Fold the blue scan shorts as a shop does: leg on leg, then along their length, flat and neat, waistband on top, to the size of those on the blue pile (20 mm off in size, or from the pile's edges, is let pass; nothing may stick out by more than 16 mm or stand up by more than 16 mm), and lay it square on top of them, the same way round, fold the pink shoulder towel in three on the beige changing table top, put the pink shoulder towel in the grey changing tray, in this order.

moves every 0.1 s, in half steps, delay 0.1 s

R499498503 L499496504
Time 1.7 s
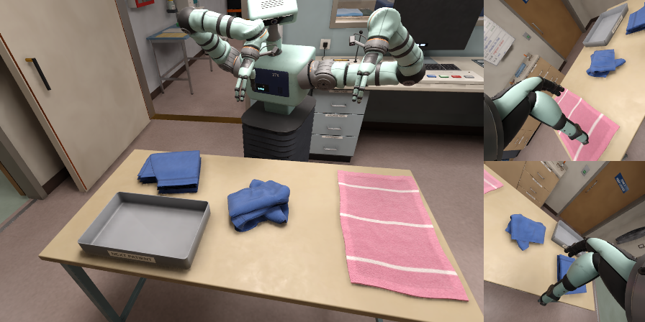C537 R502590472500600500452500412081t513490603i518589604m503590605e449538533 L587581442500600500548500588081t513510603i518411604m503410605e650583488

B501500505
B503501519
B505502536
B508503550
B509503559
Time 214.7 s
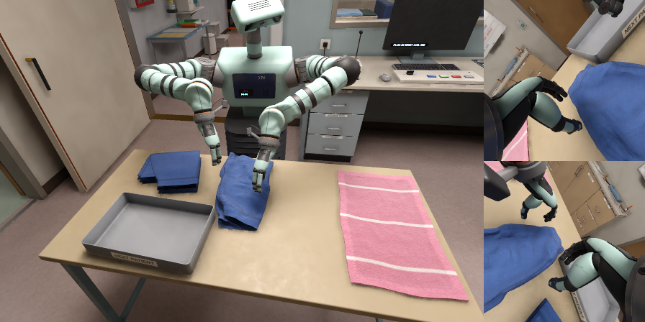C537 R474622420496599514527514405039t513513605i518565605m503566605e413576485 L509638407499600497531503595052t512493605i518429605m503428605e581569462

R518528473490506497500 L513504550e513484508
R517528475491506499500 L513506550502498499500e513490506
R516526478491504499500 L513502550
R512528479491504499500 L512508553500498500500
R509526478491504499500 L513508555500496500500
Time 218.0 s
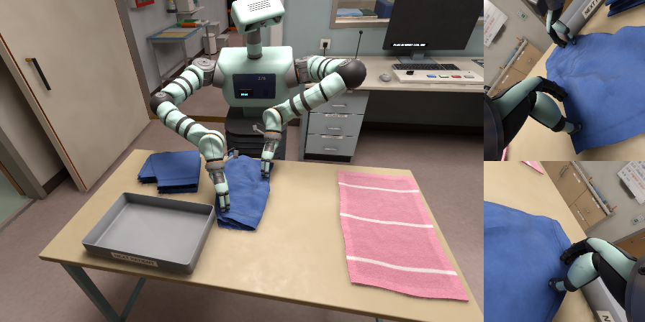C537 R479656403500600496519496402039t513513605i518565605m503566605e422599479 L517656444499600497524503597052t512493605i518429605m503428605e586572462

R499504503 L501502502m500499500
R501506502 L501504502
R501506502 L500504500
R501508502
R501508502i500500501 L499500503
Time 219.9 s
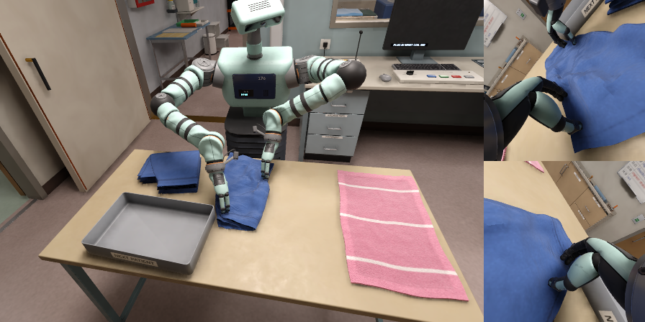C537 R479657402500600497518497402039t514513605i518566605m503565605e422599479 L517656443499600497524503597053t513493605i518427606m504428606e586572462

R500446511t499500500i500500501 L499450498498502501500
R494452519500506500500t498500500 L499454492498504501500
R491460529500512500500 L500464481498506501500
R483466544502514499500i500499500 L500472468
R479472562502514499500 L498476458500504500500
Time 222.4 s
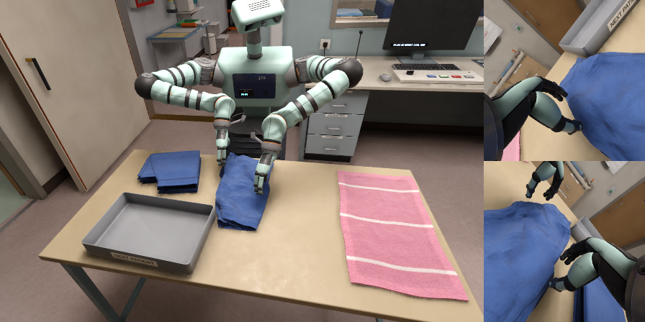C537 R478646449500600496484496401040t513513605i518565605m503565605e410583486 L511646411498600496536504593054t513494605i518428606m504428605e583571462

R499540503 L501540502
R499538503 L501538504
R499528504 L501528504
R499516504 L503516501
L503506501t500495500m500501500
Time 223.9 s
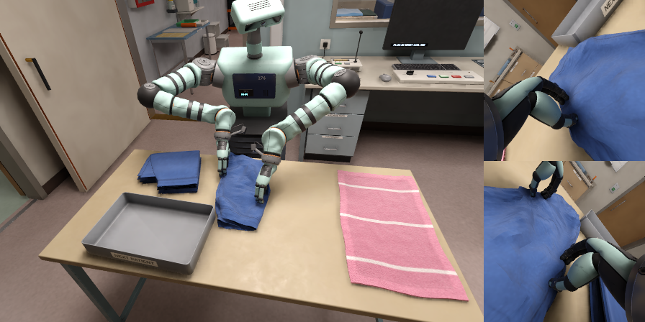C537 R477657449500600497484496401040t513513605i518565605m503565605e410592485 L511657411498600496536504593030t513480604i518437605m504438605e582579460

R501504502 L501502504
R501504502 L501502502
R501506502 L501504502
L501504502t499501500
R499506503t501500500 L500504500
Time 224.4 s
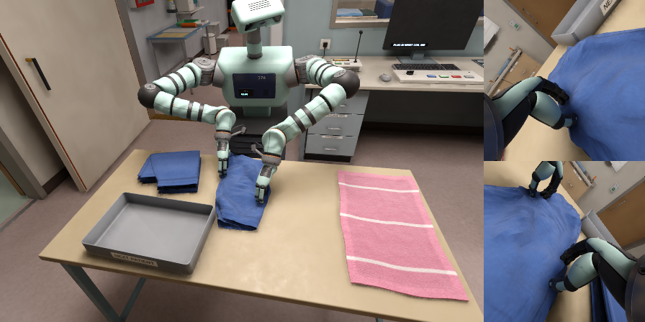C537 R477658449500600496484496401040t512513605i518565605m503565605e410593485 L511658411498600496536504593029t513480604i518437605m504439605e582580460

L500504500t500502501
R500508500
R500506500501500502500t501500500 Li500499500
Ri500501500
hold
Rt501498500i500503500m500503501
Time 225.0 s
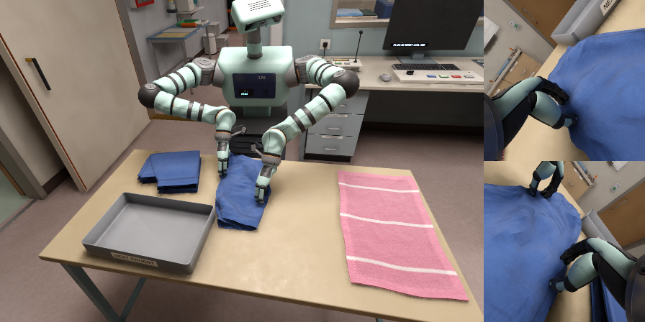C537 R477658449499600497484497401040t512513604i518565605m503565605e411593485 L511658411498600497536504593030t513480604i518437605m504439605e581580460

R499500503t502492500i500508500m500507501 L501500502
R501492502t502491500i500509499 L501492502
R500478500498502501500t501490500i500509500 L501476502
R501460502497504499500 L502460506i500501500
R501448502497506499500t499499500i500500501 L502448512
R499446496498510501500t499502500i500497500 L502444518t500503500i500501500m499498500
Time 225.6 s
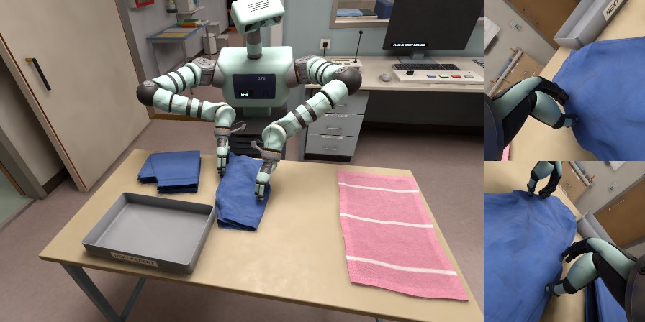C537 R477652449500600496482496402058t514504604i518576605m503572606e410590485 L511652411498600496536504593031t513481605i518437605m504439605e583577460

R497452484500514500500t499503500i500496500 L505448528499498498500t500509500i500494500m499492500
R495462479500512500500 L509464533t500512500i500491500m500489500
R497480486500506500500 L505482521502498499500t500509500
hold
hold
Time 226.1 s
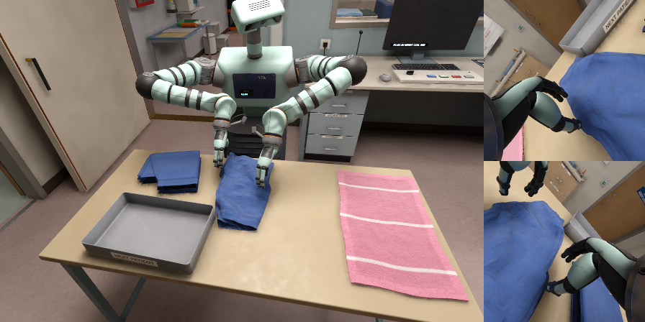C537 R476643445499600496474496404053t513506604i518572605m503572606e411582485 L512643417499600496534504594051t513492605i518429605m504429605e586570463

Lt500499500i500501500m500501500
R502498499500498500500t500499500i500501500m500501500 L501498508t500502500i500498500m500499500
R502498493499496498500 L499498515501504502500
R504502486499494496500 L497502522501506504500
R505508479498490494500 L497508528502508506500
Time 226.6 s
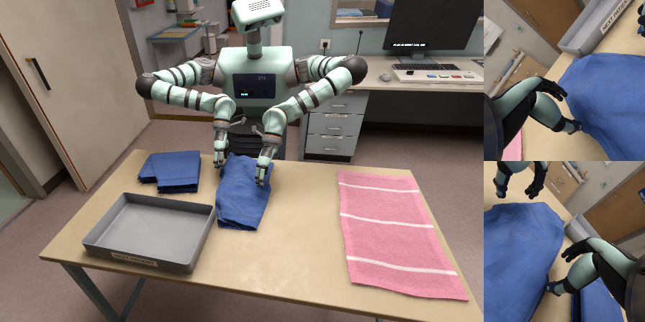C537 R477643444500600496476496403055t513506604i518573605m503573606e411583485 L512643419498600497536503593054t513494605i518427605m504427605e586570463

R505516477499486492500 L497516533503512508500
R505522479499484492500 L496522531503512509500
R503528484498490494500 L496530525502508506500
R501534491 L498536518
R501536496 L500536511
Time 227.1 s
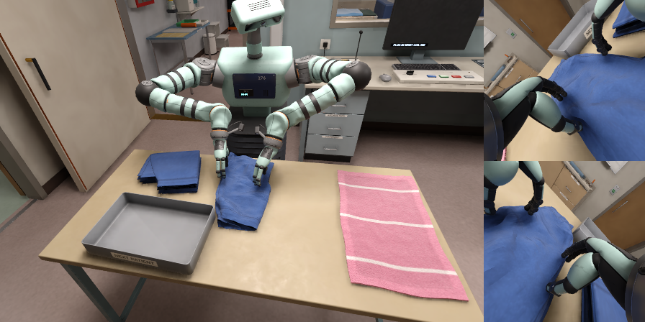C537 R478650438506600496486497401055t513506604i518573605m503573606e409590486 L511650426492600499544504590055t513494605i518427605m504427605e590575463

R502532499 L500530506
R503520501 L499520504
R501512502 L499512504
hold
L501500502
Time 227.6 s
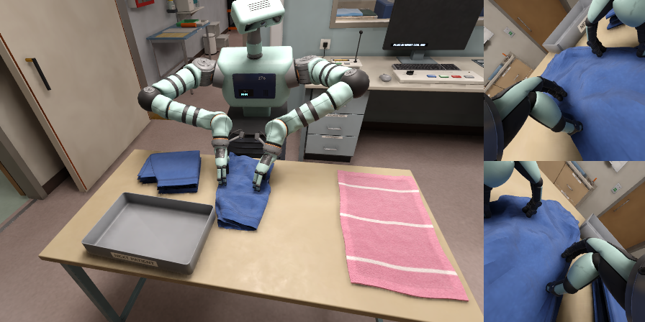C537 R478657437506600496486497401055t513505604i518573605m503573606e409596486 L510657427492600499544504590055t513494605i518427605m504427605e590580462

hold
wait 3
R501500502 L501498502
R501502502 L501500502
R501502502
R501502502 L501500502
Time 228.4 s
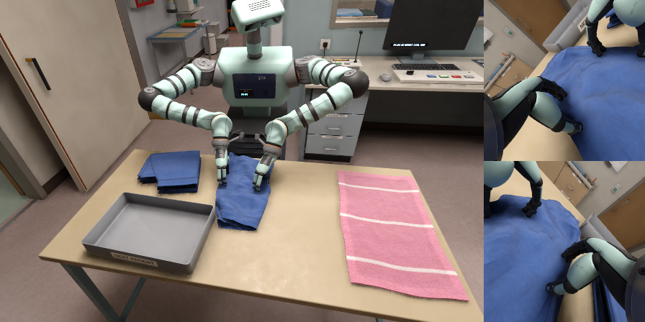C537 R478657437506600496486496401055t513505604i518573605m503573606e409596486 L510657427492600499544504590055t513494605i518427605m504427605e590581462

hold
R501502502t500500501 L501500502
Rm500501499 L501502502
hold
Lt500501499
Rt500499500i500499500 Lt500502500
Rt500506500i500495500m500497500 Lm500499501
Rt501514499i500490500m500495500
Rt501523497i500485499m500492500 Lt500497500i500503500m500503500
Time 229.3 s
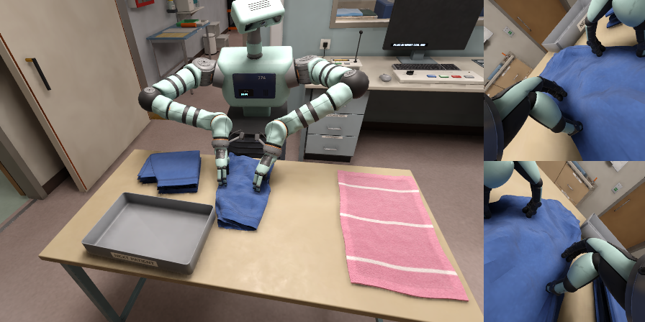C537 R478658437507600496486497401054t513506605i518572605m503573605e410596486 L510658427492600500544504590055t513494604i518427605m504427605e590581461

Rt503538489i499476494m500485497 Lt500495500i500506500m500505500
Rt504541482i499472490m500480495
Rt504532483i499476490m501481495 Lt500495500i500505500m500505500
R501500502t503521488i500480492m501486497 Lt500495500i500505500m500505500
R501502502t503522488i501479492m500489498 Lt500495500i500505500m500505500
